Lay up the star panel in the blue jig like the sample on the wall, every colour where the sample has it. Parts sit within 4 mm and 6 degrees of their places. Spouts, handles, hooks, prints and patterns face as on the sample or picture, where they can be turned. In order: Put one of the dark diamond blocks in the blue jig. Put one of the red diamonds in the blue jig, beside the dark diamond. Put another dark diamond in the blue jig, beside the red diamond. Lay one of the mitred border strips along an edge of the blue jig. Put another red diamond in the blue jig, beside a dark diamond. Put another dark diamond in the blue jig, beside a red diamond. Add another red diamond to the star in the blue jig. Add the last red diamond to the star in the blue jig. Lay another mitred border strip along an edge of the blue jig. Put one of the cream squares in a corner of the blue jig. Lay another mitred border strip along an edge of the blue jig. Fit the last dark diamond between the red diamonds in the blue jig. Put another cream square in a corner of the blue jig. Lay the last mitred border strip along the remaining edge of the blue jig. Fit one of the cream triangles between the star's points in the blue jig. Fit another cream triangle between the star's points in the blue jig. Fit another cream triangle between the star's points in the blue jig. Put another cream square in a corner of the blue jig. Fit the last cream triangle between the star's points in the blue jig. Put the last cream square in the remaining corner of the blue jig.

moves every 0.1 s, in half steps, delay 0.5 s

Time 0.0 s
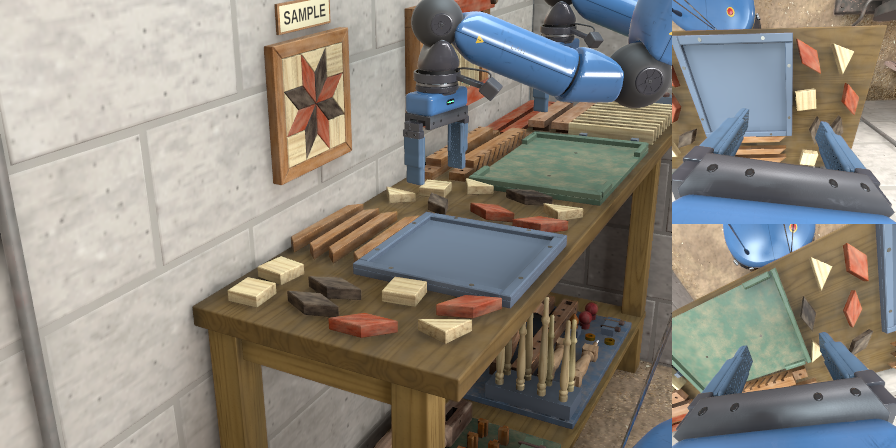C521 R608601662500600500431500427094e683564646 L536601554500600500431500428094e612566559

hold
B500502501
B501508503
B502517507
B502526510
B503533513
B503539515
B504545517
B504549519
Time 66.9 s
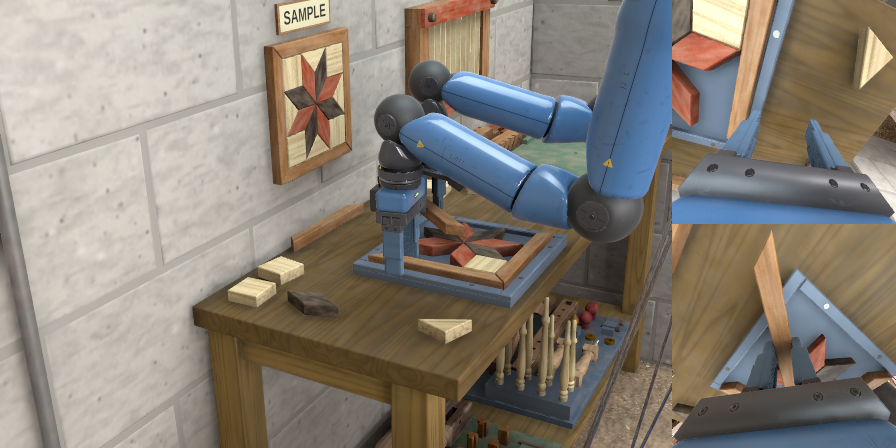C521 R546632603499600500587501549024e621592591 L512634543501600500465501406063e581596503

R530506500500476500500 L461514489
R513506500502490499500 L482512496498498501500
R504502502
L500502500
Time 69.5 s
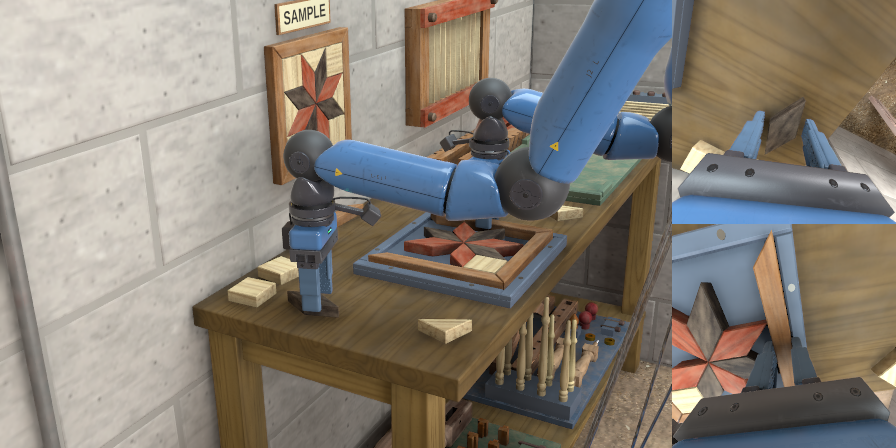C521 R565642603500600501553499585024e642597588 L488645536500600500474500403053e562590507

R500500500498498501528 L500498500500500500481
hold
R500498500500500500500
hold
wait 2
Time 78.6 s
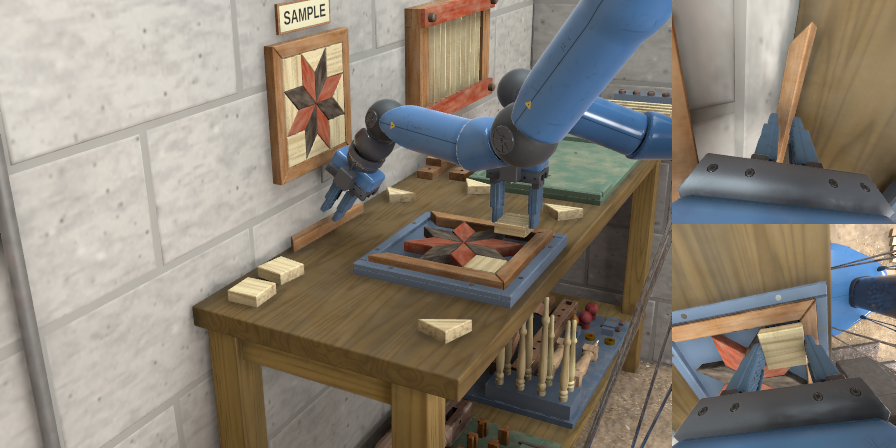C521 R574634586500600500585500448056e651598586 L491641620455584530570555454019e564579539

L503506498
L510506493
L513506490
L513506490
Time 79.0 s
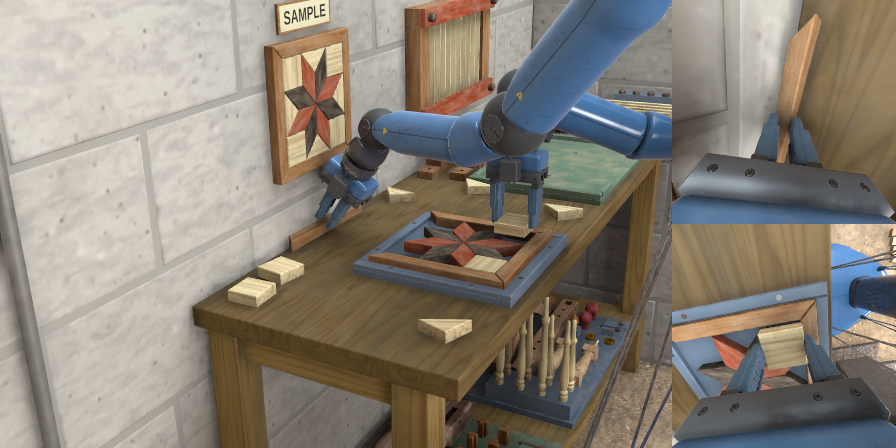C521 R574634586500600499585500448056e651598586 L490645621454584530570555454019e563577540

L510506493
hold
hold
L503506498
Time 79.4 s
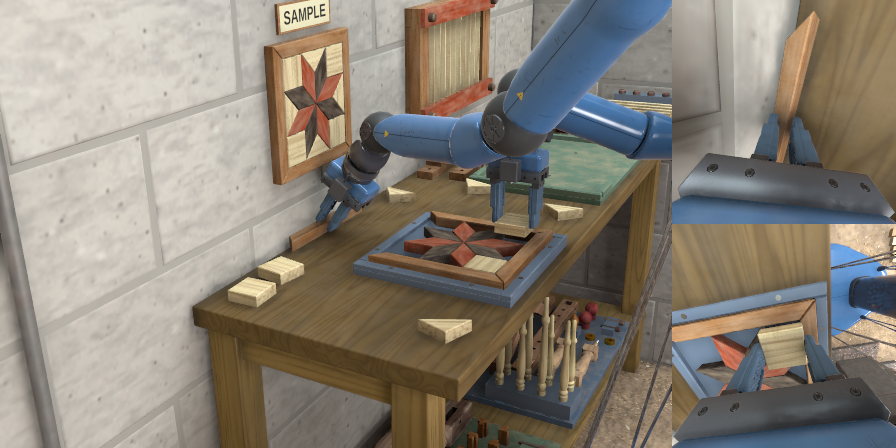C521 R574634586500600499585500448056e651598586 L491645620454583531570555454019e564579539

hold
L503502498
L503496498
L502486499
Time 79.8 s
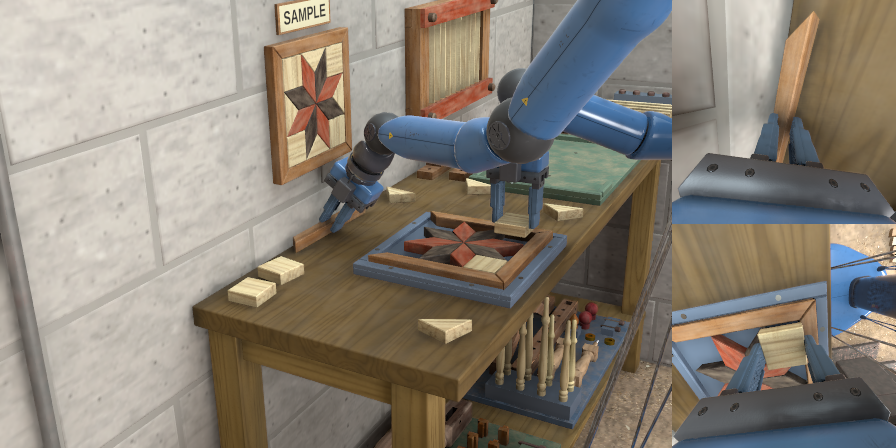C521 R574634586500600499585500448056e651598586 L492645619454583531570555454019e565580538

L502478499
L502478499
L500484500
L500490503
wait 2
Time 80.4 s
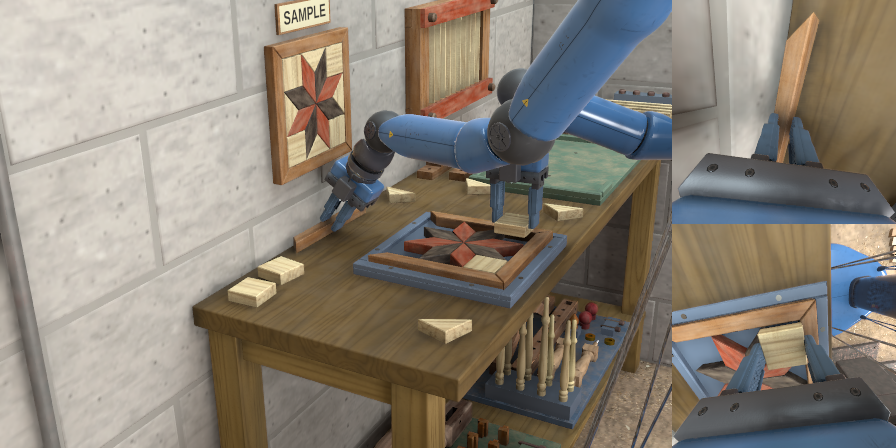C521 R574634586500600499585499448056e651598586 L492643619454584530570555454019e565580537

L500498500500500500481
L500496500501500504500
L496494501503500508500
L489490506506500508500
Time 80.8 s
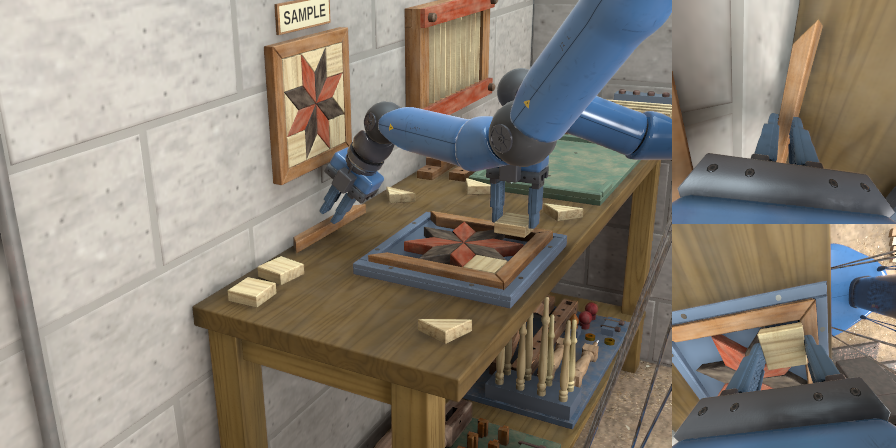C521 R574634586500600499585500448056e651598586 L492640619455584530570555454019e565580537

L483488511509500511500
L481490512507500510500
L486494511503500508500
L490494507
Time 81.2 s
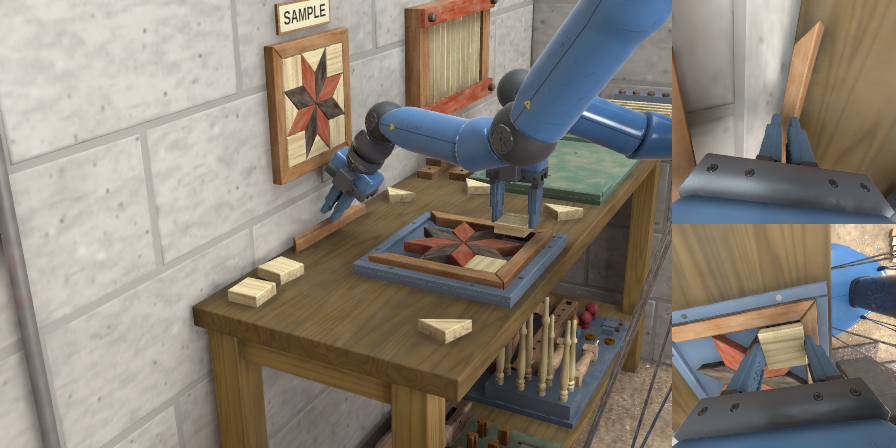C521 R574634586500600499585500448056e651598586 L492639619452582531568557454000e566581537

L497498502501500502500
hold
hold
hold
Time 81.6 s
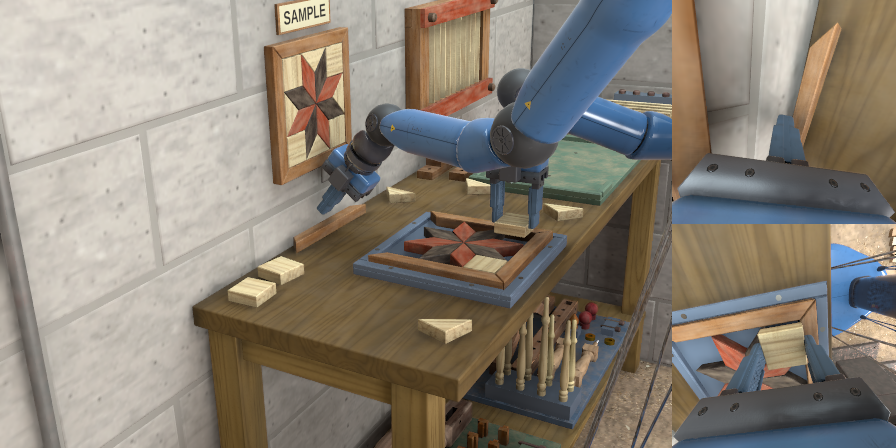C521 R574634586500600499585500448056e651598586 L488637622447577535564564457000e566580537

hold
L502502499
L502506499
L502510499
L502510499
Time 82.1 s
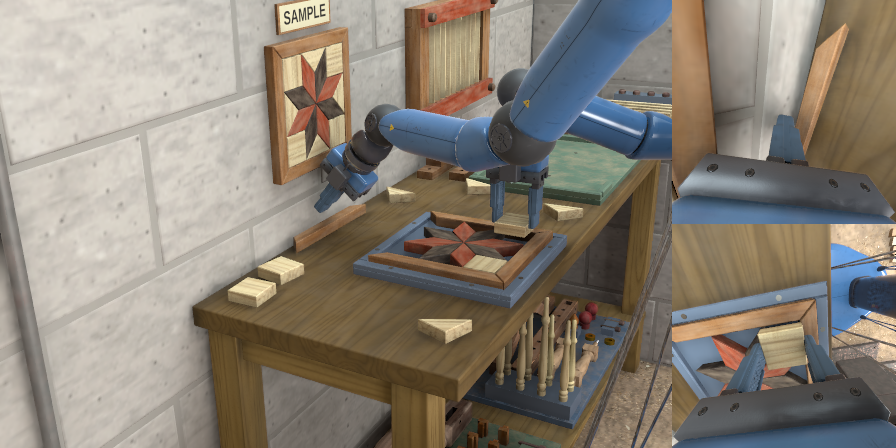C521 R574634586500600499585500448056e651598586 L488637622446577535564564458000e565580537

L502510499
L502510499
L500510500
L500510500
L500510500
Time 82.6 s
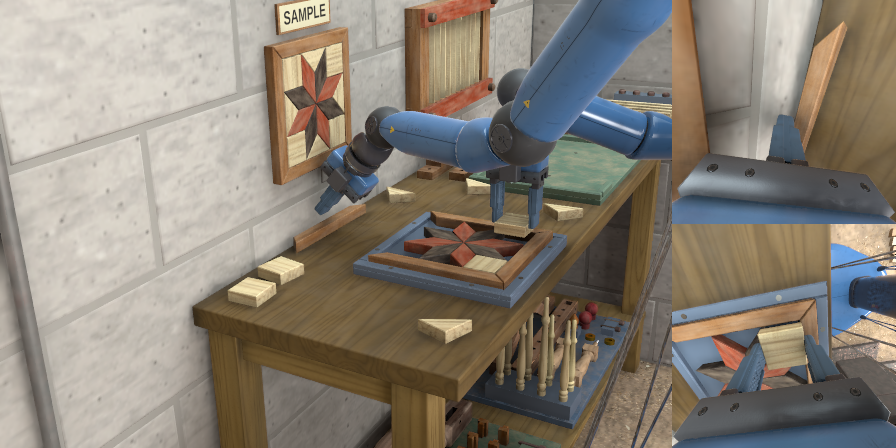C521 R574634586500600499585500448056e651598586 L488639622446577535564564458000e566580537

L503508498
L508506494
L511506491
L511506491
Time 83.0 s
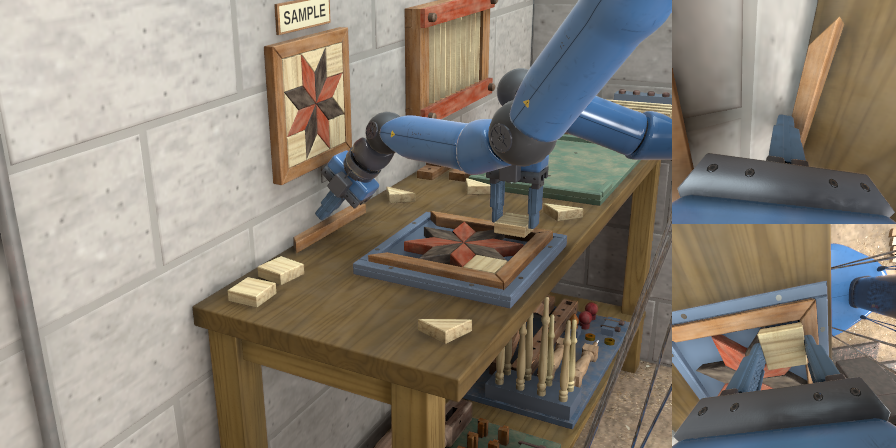C521 R574634586500600499585500448056e651598586 L488641622446577535564564458000e565580538

L510506493
L506506495
hold
hold
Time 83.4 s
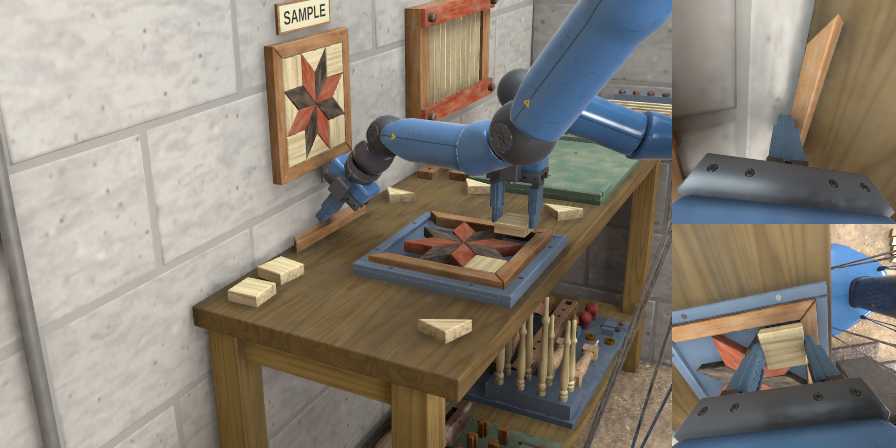C521 R574634586500600499585500448056e651598586 L489642621446576536564565458000e566581536

L505506496
L508506494
L511506491
L511506491498500497500
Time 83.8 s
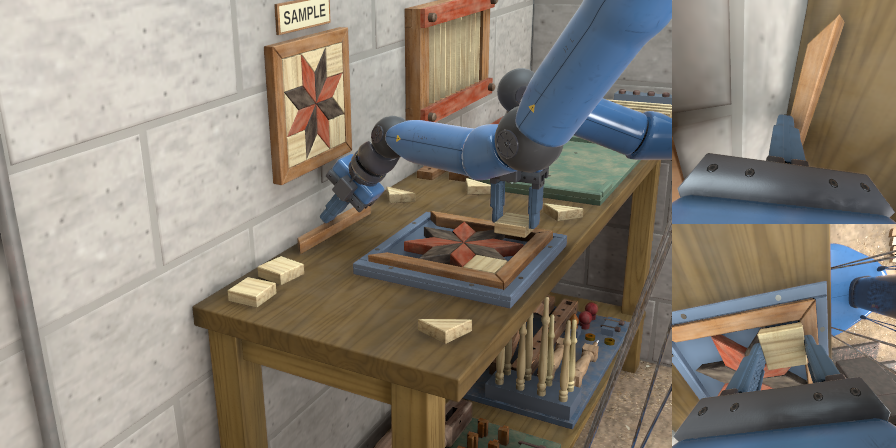C521 R574634586500600499585500448056e651598586 L490642620446576536564565458000e567582535

L511506491
L511506491498500497500
L511506491496500495500
L511506491495500494500
L511506491495500494500
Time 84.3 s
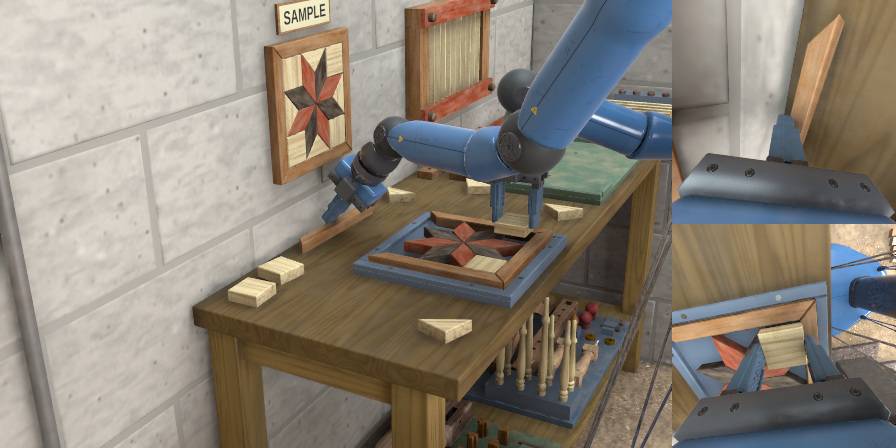C521 R574634585500600499585500448056e651598586 L492642619446577535564564458000e569583534

L511506489494500492500
L513506490493500490500
L513506490493500490500
L513506490494500489500
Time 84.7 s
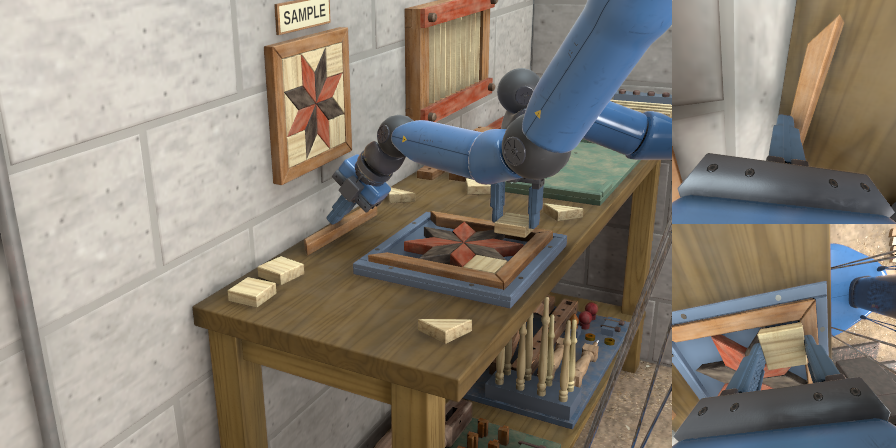C521 R574634586500600499585500448056e651598586 L494642618448579534566562457000e570584533

L513506490493500488500
L511506489490500487500
L511506489489500486500
L511506489489500486500
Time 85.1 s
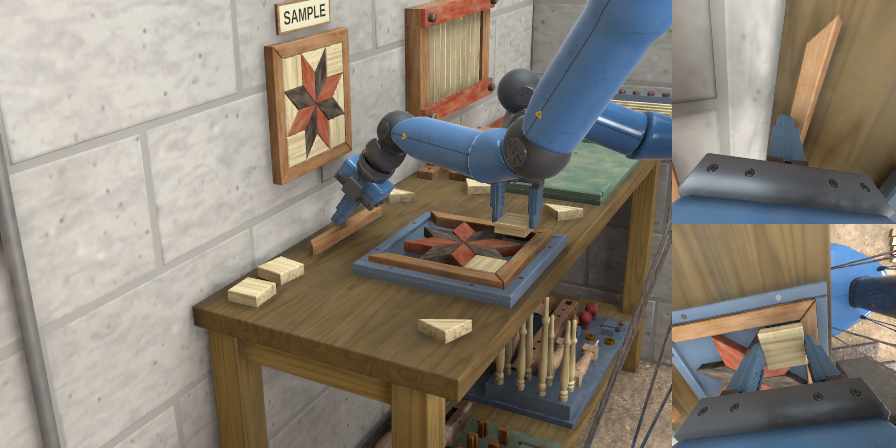C521 R574634585500600499585500448056e651598586 L496642616452582531568557455000e570584533

L513506490491500484500
L513508490489500483500
L513506490487500483500
L510504493488500484500
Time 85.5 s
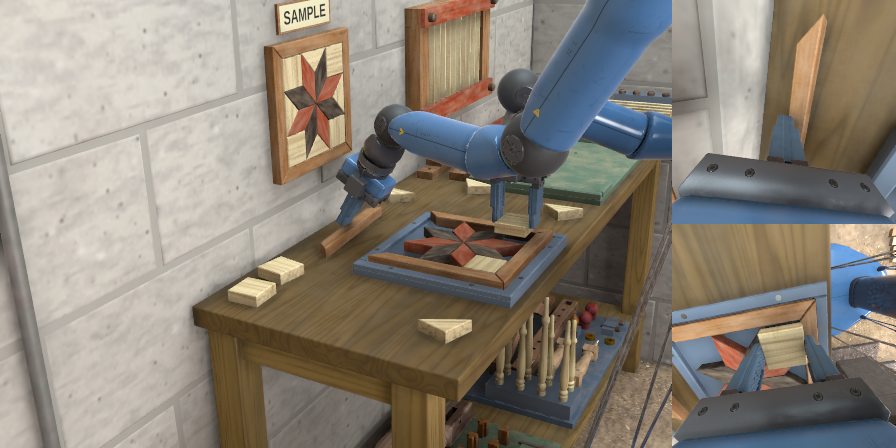C521 R574634586500600499585500448056e651598586 L499642615460587527573548452000e568583534

L502498496492500486500
L500494497493500488500
L500490500493500490500
L500488500494500492500
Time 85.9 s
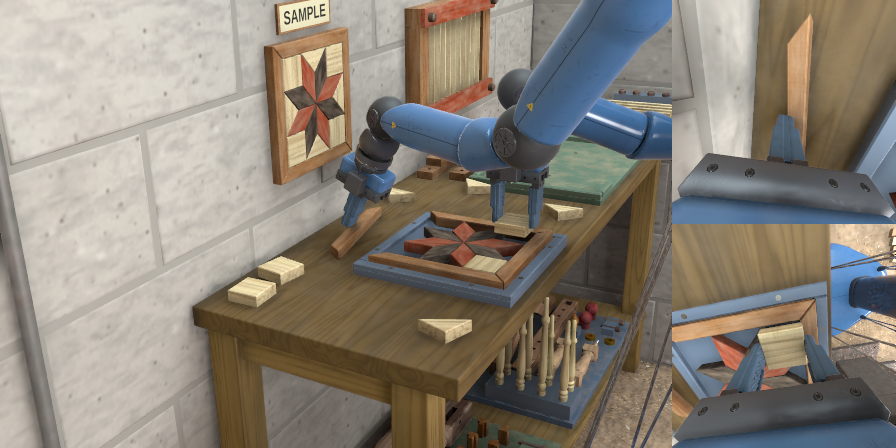C521 R574634585500600500585500448056e651598586 L501642613470593520578536449000e565580538

hold
L500496500
hold
hold
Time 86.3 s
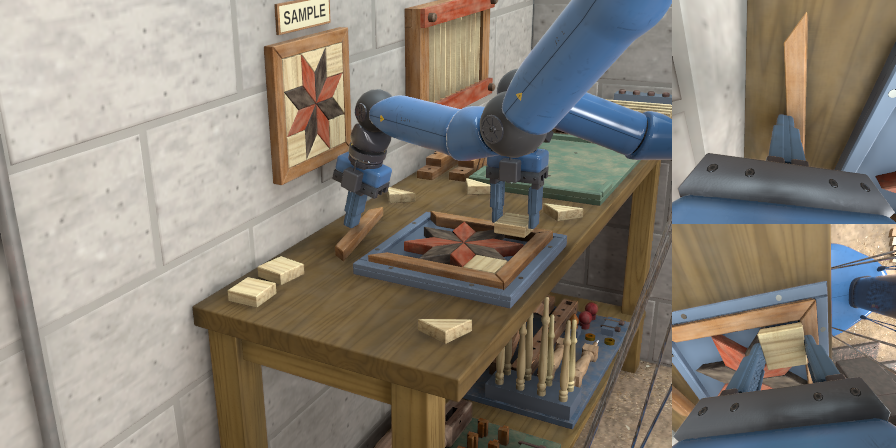C521 R574634586500600499585499448056e651598586 L502642612480597513581523446000e561576541

L508496494493500488538
L517490489485500477500
L517488489485500477500
L514490492488500481500
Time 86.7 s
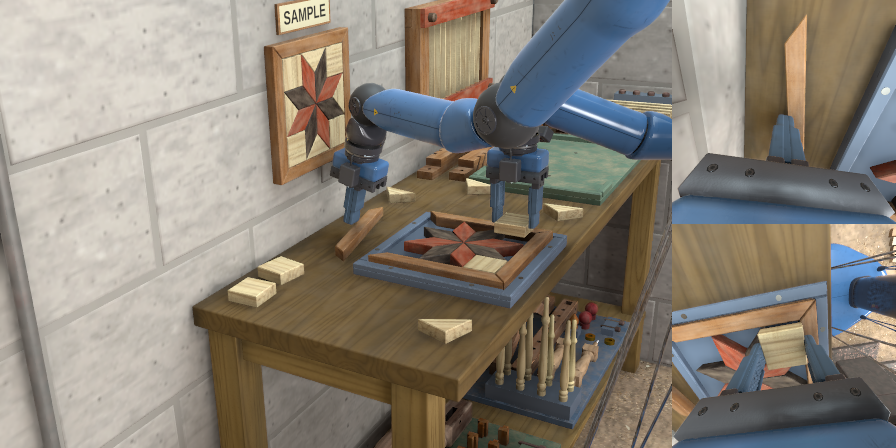C521 R574634586500600499585500448056e651598586 L502641612482598511582521446000e560575542

L508494494493500488500
hold
hold
hold
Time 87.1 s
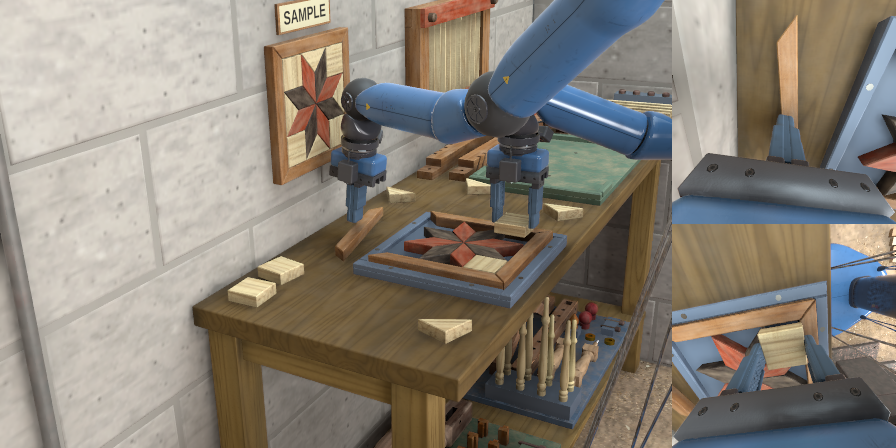C521 R574634586500600499585500448056e651598586 L505639611495600503583506445000e556569546

hold
hold
R499502498 L500500503500494500500
R500506497 L500500503498486501500
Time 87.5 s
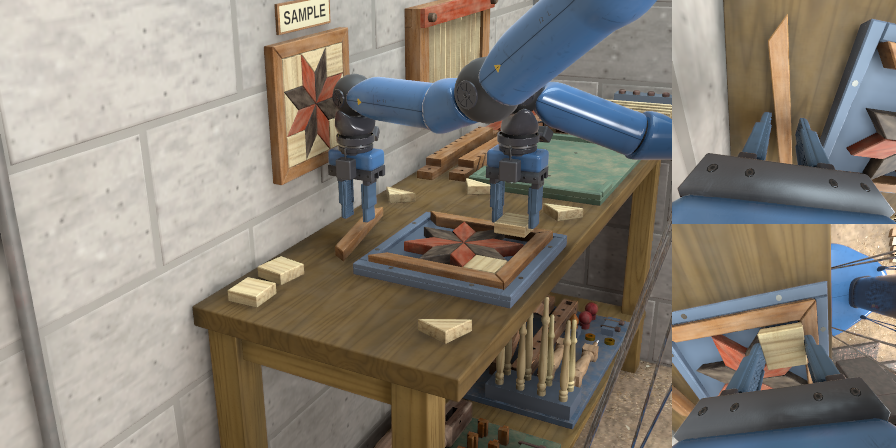C521 R574634586500600499585500448056e651598586 L506639610500600500583500445038e554566548

R500510497 L500500503498476501500
R502512499 L500504503500468500500
R500514500 L500510503500474500500
R500514500 L498516501501486502500
R500512500 L500520500
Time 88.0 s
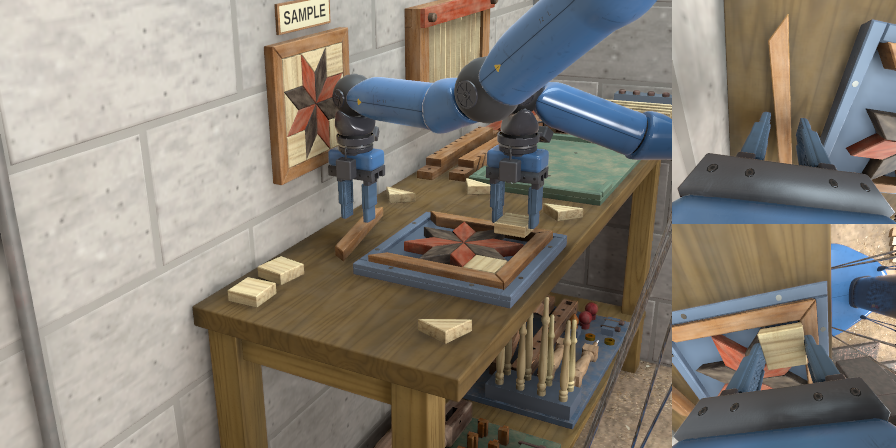C521 R574635585500600499585500448056e651598586 L506639610500600500585500448038e554566548

R500510500 L500524500
L500518500500500500500
L502512499
L500506500
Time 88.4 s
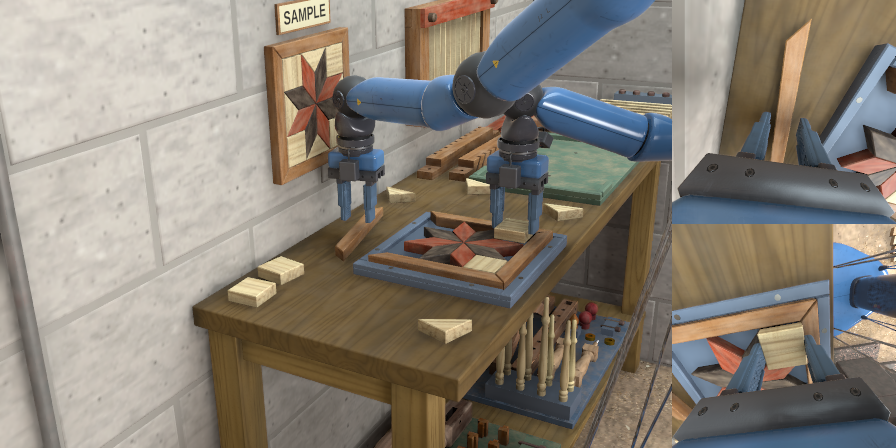C521 R574638585500600499585499448056e652598586 L505640611500600499594500465038e554564549

hold
hold
L500498500
R502500499500500500515 L500498500500500500482
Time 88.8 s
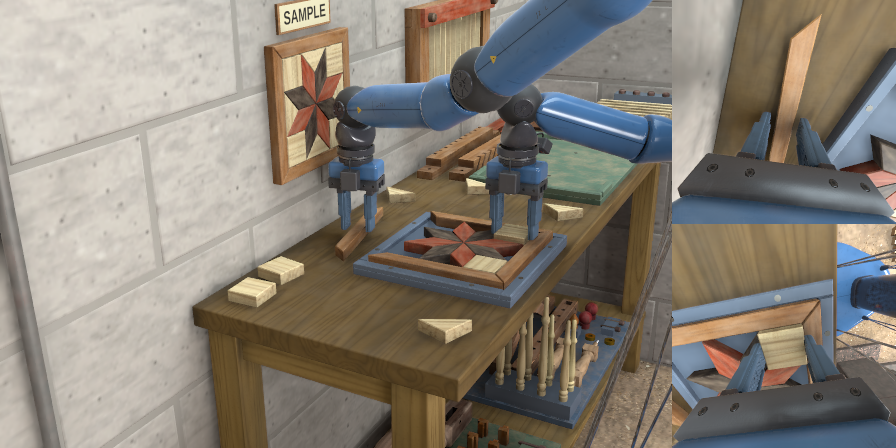C521 R574640585500600499585500448056e652598586 L505645611500600500594500466038e553563550

hold
hold
hold
hold
hold
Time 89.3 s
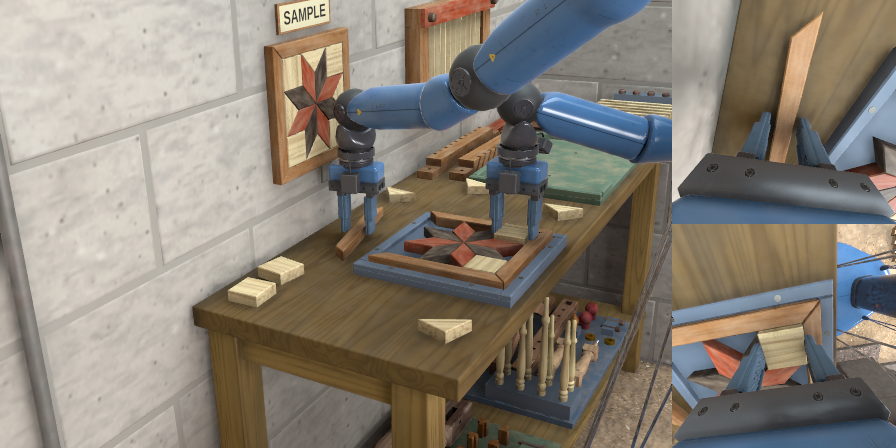C521 R574640585500600499585500448056e652598586 L505645611500600500594500466038e552562551

R500498500 L500498500
R500492500 L500484500
R500484503501502502500 L502466499
R501480512500506500500 L503450498500506500500
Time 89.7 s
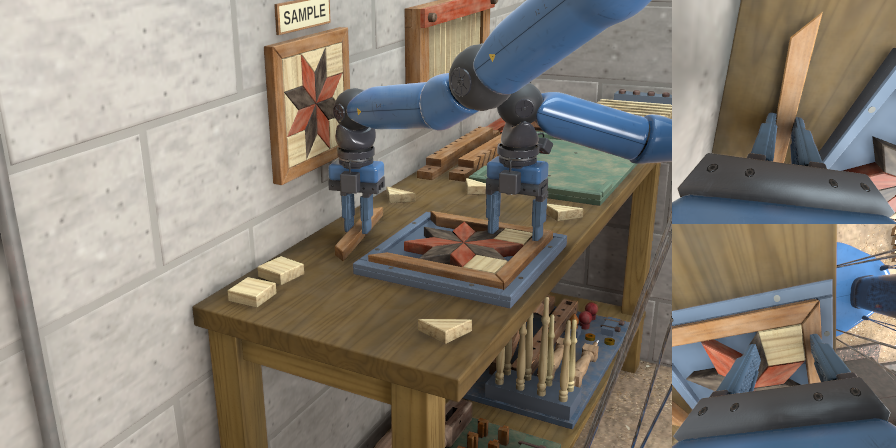C521 R574640585500600499585500448071e652598586 L505645611500600500594500466023e552562551

R500478523500514500500 L505446496500518500500
R496482538500526500500 L510460493499538498500
R497490552500534500500 L514480489499556498500
R496496561500540500500 L517494489500568500500
R496500564502542499500 L519498488500574500500
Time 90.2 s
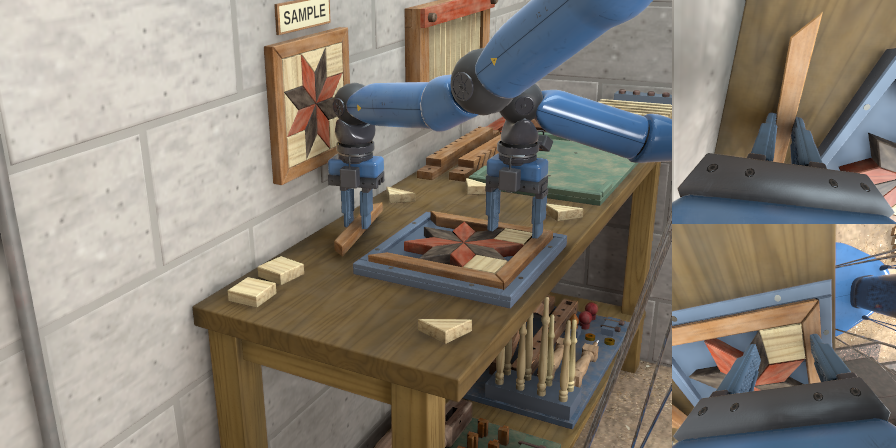C521 R574637586500600500585500447071e652598586 L505640611499600500594500465023e554566548

R497500565502542499500 L517500487500576500500
R497500565500542500500 L517500487499576498500
R497498565501542502500 L517500487499578498500
R497500565502542499500 L517498487500578500500
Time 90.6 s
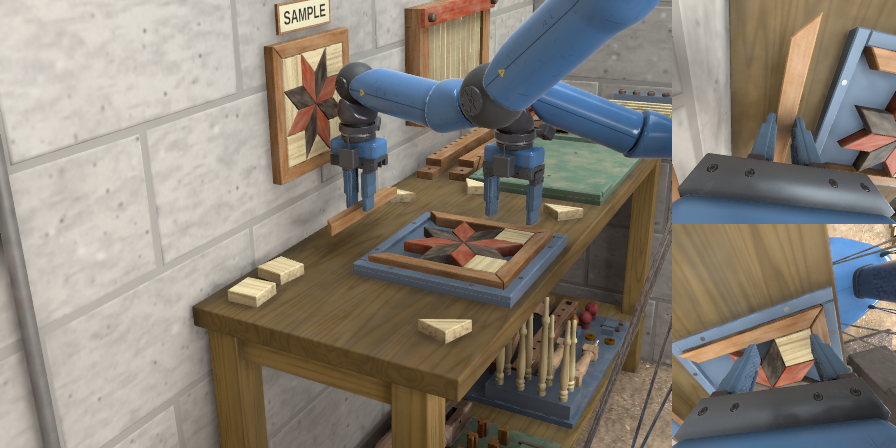C521 R574634595500600499571500430071e650598587 L508633609500600500577500436023e557571545

R497500565502542499500 L517500487500576500500
R494498565500542500500 L517500487500576500500
R496500564500542500500 L517500487500576500500
R497500565503542500500 L517500487500576500500
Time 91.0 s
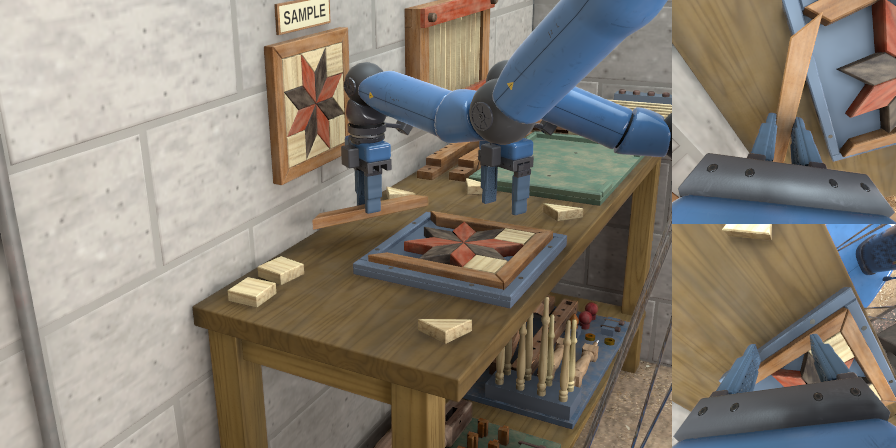C521 R573634610500600499545499411071e646597588 L512633606500600500529500404023e560575542

R497500565503542500500 L517498487499576498500
R496498564500542500500 L517498487499576498500
R496498564500540500500 L517500487500578500500
R497500565502540499500 L517500487500578500500
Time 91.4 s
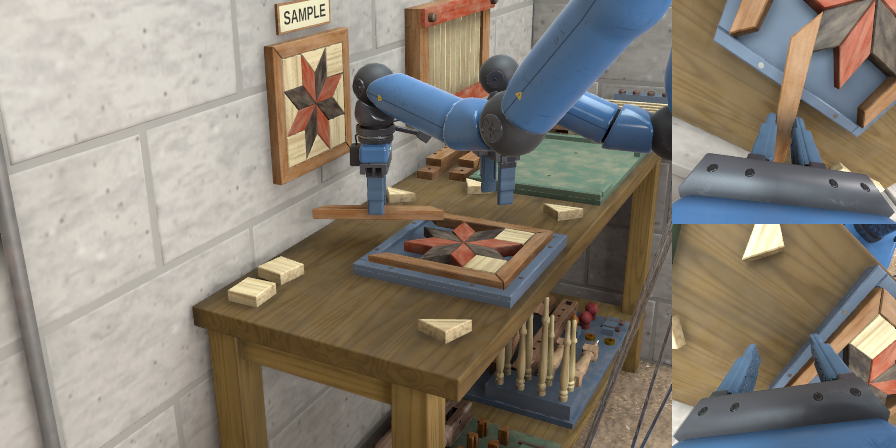C521 R572634624500600499514499401071e641597592 L515633603500600500471500404023e564579538

R497500565502542499500 L519500488500576500500
R496498564500542500500 L519498488500576500500
R496498564501542502500 L517500487500576500500
R497500565503542500500 L517500487500576500500
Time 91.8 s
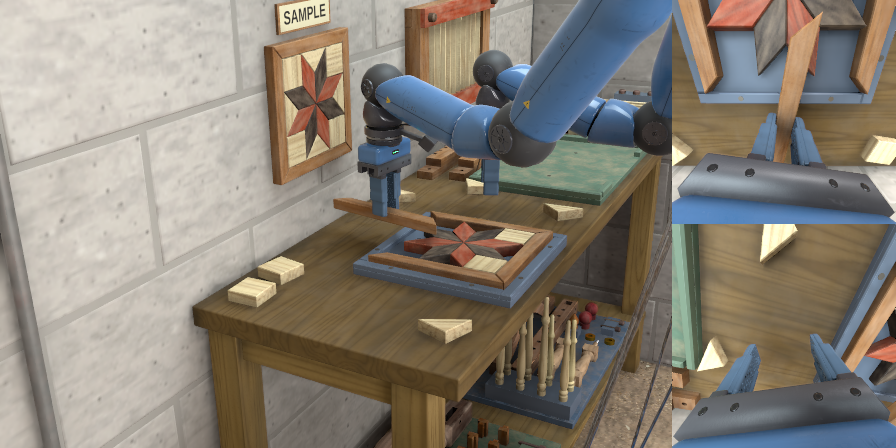C521 R571634639500600499481499402071e635595598 L519633600500600500423500437023e567582535

R497504562500540500500 L517500487500572500500
R495508556500536500500 L514502489500566500500
R497514542500528500500 L511506491499552498500
R499516528500518500500 L508506494499534498500
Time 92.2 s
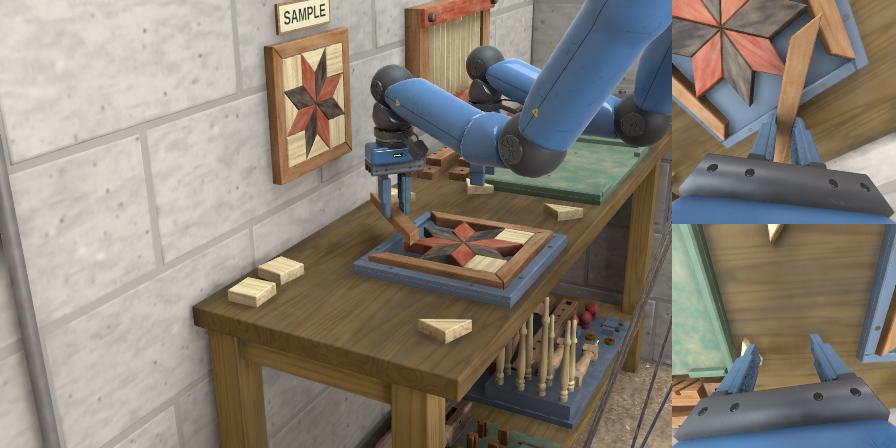C521 R570634654500600499451499413071e630593605 L523633597500600500400500490023e570584532

R500514513502510499500 L505504496500518500500
R499510506 L502502499
R500506500501500502500
L500500500500500500500
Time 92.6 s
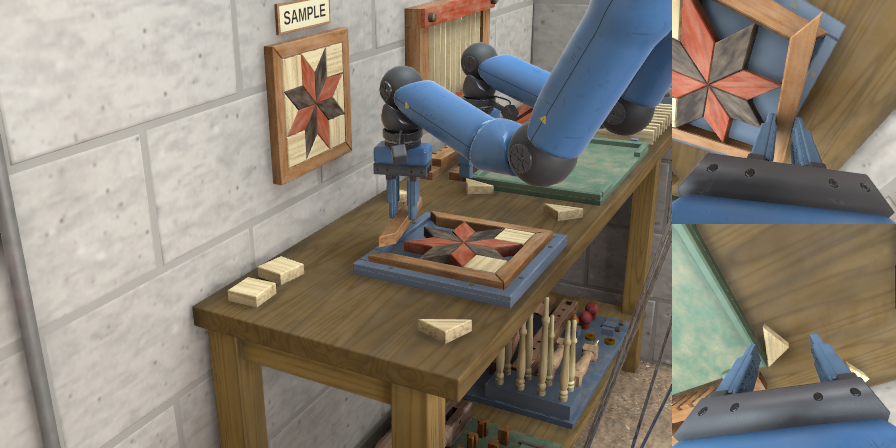C521 R569636667500600499428499431071e626589613 L527634595500600500409500542023e572586530

hold
hold
R500500500500500500460
R500500500500500500460
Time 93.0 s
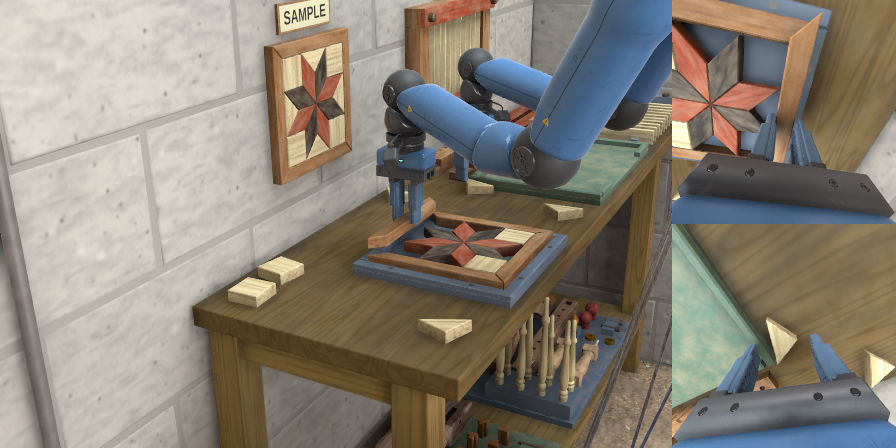C521 R569639670500600500423500436071e625589614 L527635594500600500415500552023e572587529

R500498500500500500460
hold
R502498499500500500460
R502500499500500500460
R500500500500500500465
hold
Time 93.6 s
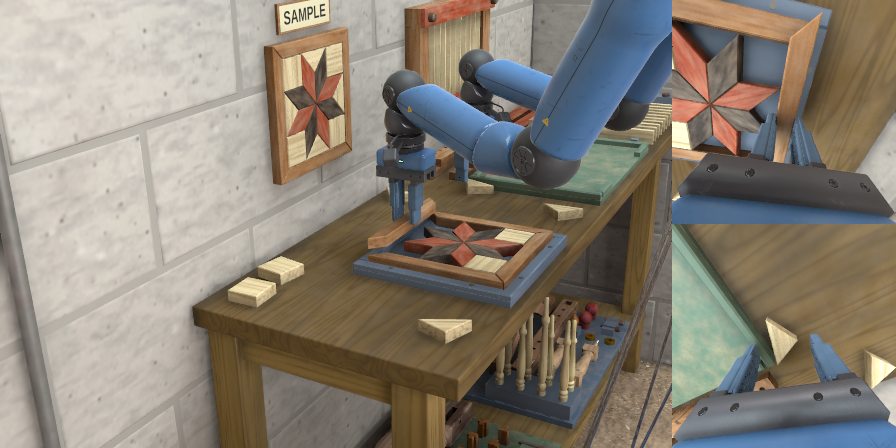C521 R569639670500600500424500436064e626589613 L527635594500600500415500552023e572587529

hold
hold
R502500499498500501500
R502504499493500508500
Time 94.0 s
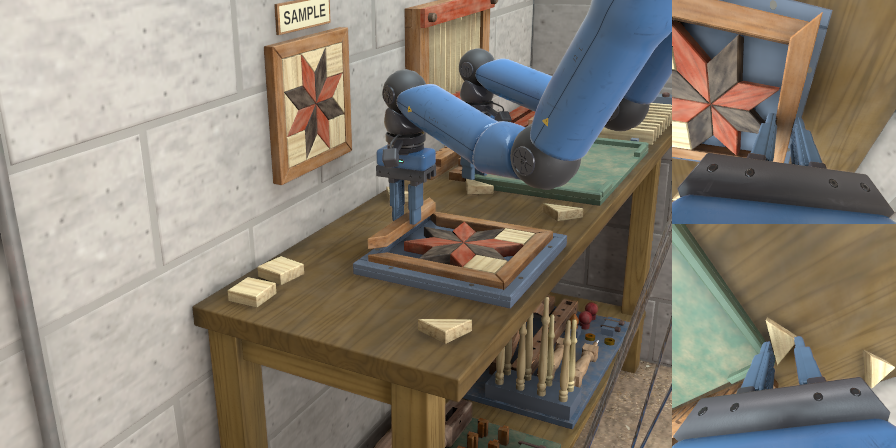C521 R569639670500600500424500436025e626589613 L527635594500600500415500552023e572587529

R500506500488500514500
R500508500487500515500
R500508500487500515500
R500508500490500513500
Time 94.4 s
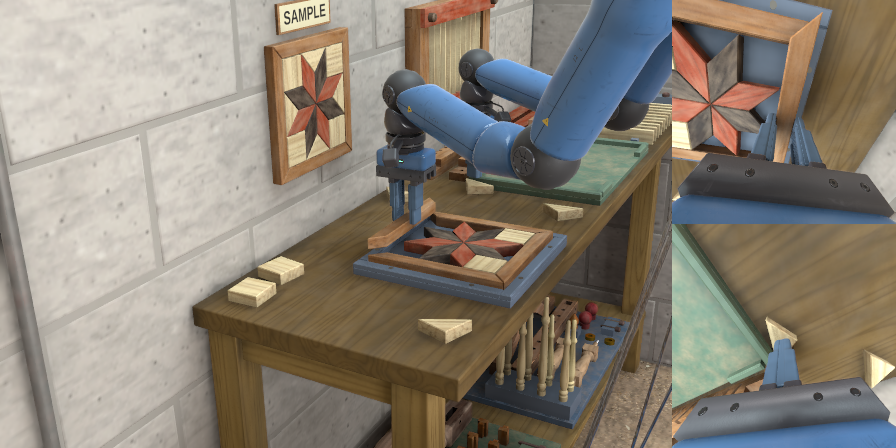C521 R569639670500600500424499436000e626589614 L527635594500600500415500552023e572587529

R500508500491500512500
R502508499491500512500
R499506498492500509500
R495504496
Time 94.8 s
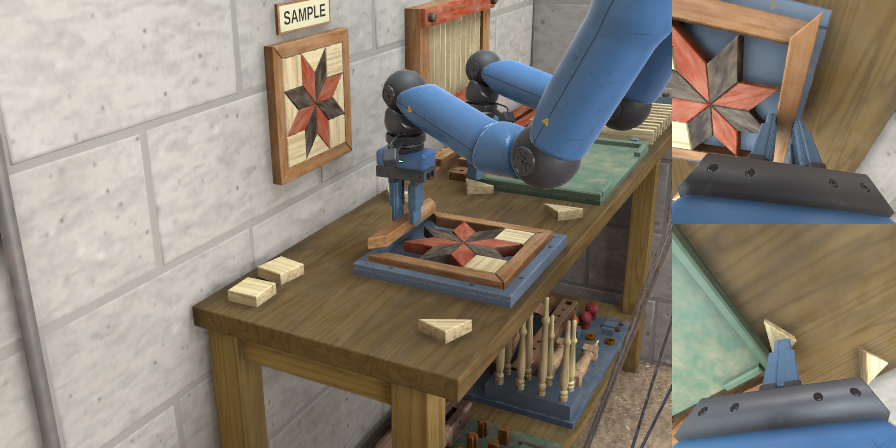C521 R569641670490599491424487436000e628589615 L527635594500600500415500552023e572587529

R491504494
R490504493
R490504493
R491502494
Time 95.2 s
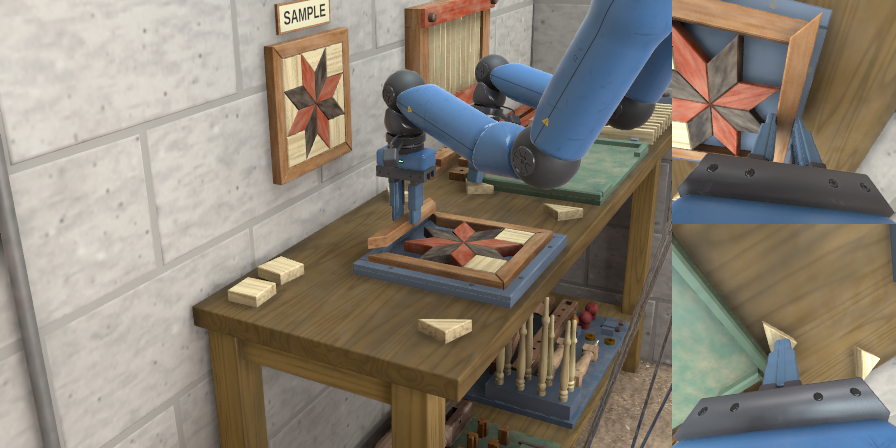C521 R569643670481597484426475438000e630589616 L527635594500600500415500552023e572587529

R491502494
R490502493
R490502493
R491502494
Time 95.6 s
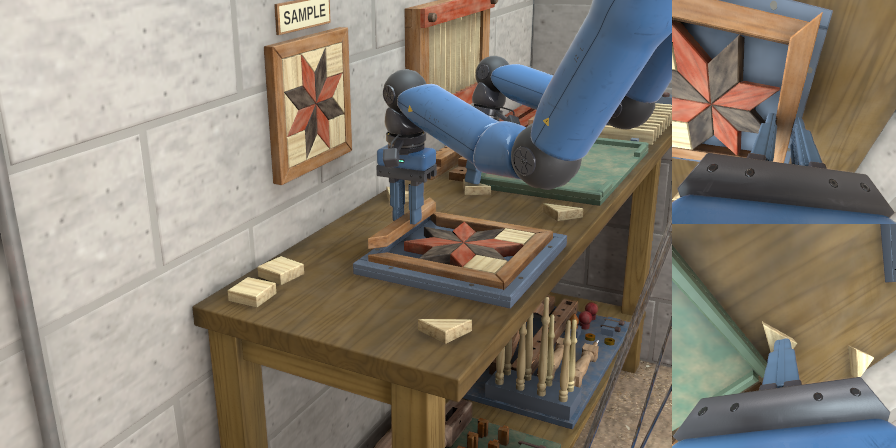C521 R567643668480596483426474438000e629589616 L527635594500600500415500552023e572587529

R491502494
R490502493
R490502493
R492502493
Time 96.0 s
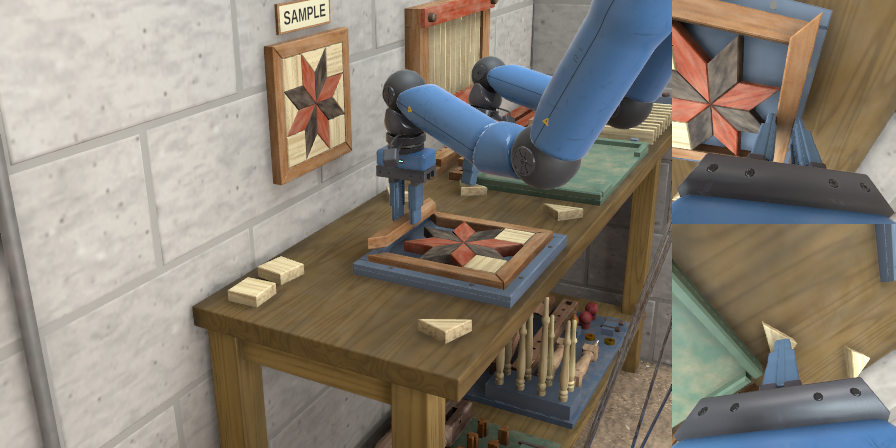C521 R565643667480596483426474438000e628589616 L527635594500600500415500552023e572587529

R496498495503500498500
R498494497505500494500
R499490498507500492500
R500488500507500492500
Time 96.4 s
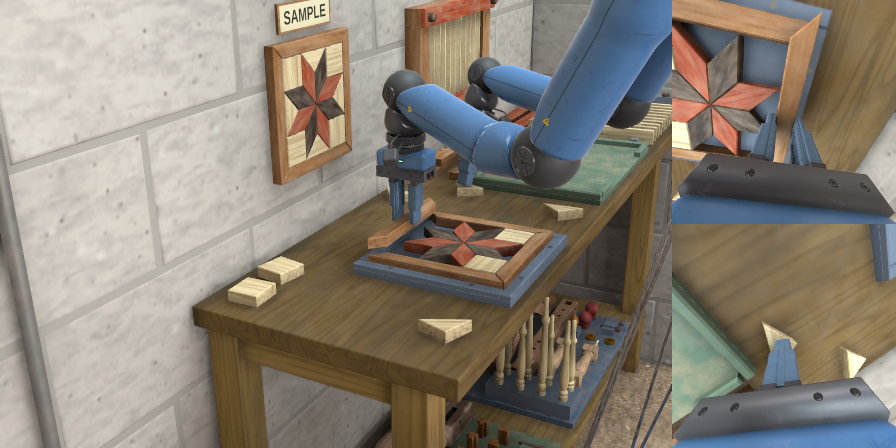C521 R563643666480597483426474438000e627589616 L527635594500600500415500552023e572587529

R500492500
R500496500502500499500
hold
hold
